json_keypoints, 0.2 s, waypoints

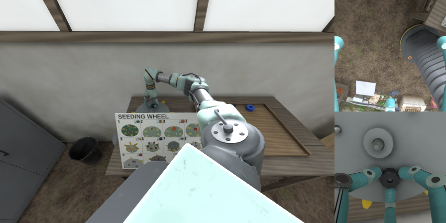R 546 -459 888, -1 0 -100, 100 -7 -1, 32, tips 0 -24 147, 20 12 147, -21 12 147. L 497 189 1209, 0 0 -100, 0 -100 0, 142, tips 0 82 147, 71 -41 147, -71 -41 147. Base. Head -50 46. Camera 79 -63 1445, 44 -53 -72, -77 -64 0
{"right": {"points": [546.4, -459.5, 1007.7, 520.0, -457.3, 887.9, 571.4, -460.9, 887.5], "thumb": [0.0, -23.9, 146.8], "index": [20.1, 11.5, 146.6], "middle": [-20.9, 12.3, 146.9]}, "left": {"points": [496.8, 189.2, 1328.7, 496.7, 108.2, 1208.7, 496.7, 270.3, 1208.8], "thumb": [0.0, 82.0, 146.6], "index": [71.1, -41.1, 146.5], "middle": [-71.1, -41.0, 146.5]}, "base": [0.0, 0.0, 0.000], "head": [-0.873, 0.802]}

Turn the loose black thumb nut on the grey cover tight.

{"right": {"points": [545.8, -460.2, 1008.8, 518.2, -457.3, 888.9, 572.3, -462.4, 888.6], "thumb": [0.0, -25.3, 146.9], "index": [22.0, 12.1, 146.7], "middle": [-22.2, 12.2, 146.8]}, "left": {"points": [496.0, 189.4, 1328.9, 496.0, 108.2, 1209.0, 496.0, 270.3, 1208.9]}, "base": [-0.3, -0.2, 0.000], "head": [-0.869, 0.801]}
